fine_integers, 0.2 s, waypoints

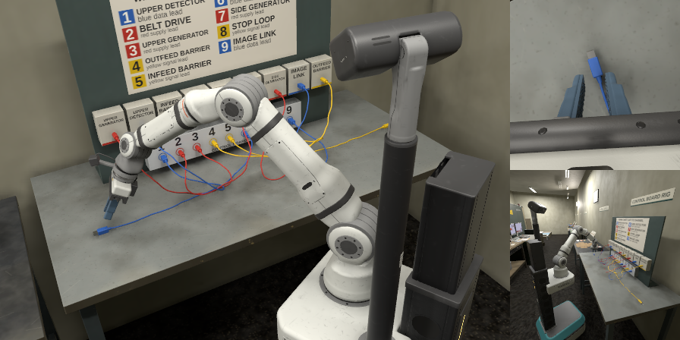R 721 199 69, 32 38 -87, 76 -65 0, 24. Base. Camera -336 871 936, 52 -66 -54, -81 -59 -6
72057,19939,6898,-25801,-11850,-6881,2390,0,0,0

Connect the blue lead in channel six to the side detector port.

72381,20174,6298,-25462,-12373,-6788,2390,-13,0,1
